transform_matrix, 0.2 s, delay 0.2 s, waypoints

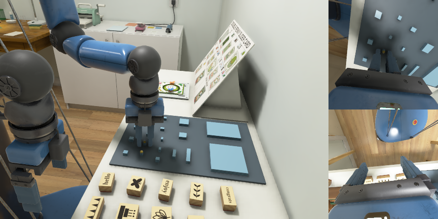R 230 -216 869, -8 0 -100, 0 100 0, 94. L 396 -19 829, 0 0 -100, 99 14 0, 19. Base. Camera 461 -508 1226, -3 86 -52, 100 6 4
right matrix: -0.996 0.003 -0.085 0.230 0.003 1.000 0.001 -0.216 0.085 0.000 -0.996 0.869; gripper: 0.094
left matrix: -0.136 0.991 -0.004 0.396 0.991 0.136 -0.001 -0.019 -0.001 -0.004 -1.000 0.829; gripper: 0.019
base: 0.000 0.000 0.000

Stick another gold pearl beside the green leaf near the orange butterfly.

right matrix: -0.996 0.003 -0.085 0.230 0.003 1.000 0.000 -0.216 0.085 0.000 -0.996 0.870
left matrix: -0.136 0.991 -0.003 0.396 0.991 0.136 -0.001 -0.019 -0.001 -0.004 -1.000 0.829; gripper: 0.000
